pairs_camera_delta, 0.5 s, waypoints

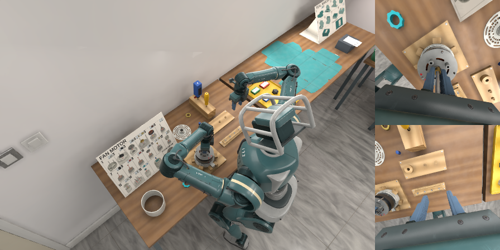R 290 -114 1476, 4 58 81, 76 -55 36, 45. L 97 140 1423, 3 57 82, 6 -82 57, 14. Base. Camera 2147, -4 -57 -82

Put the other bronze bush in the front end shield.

R: position x=+0 y=+0 z=+0 | L: position x=+0 y=+2 z=+2 grip=-14 | base forward=+0 left=+0 turn_left=+0.0
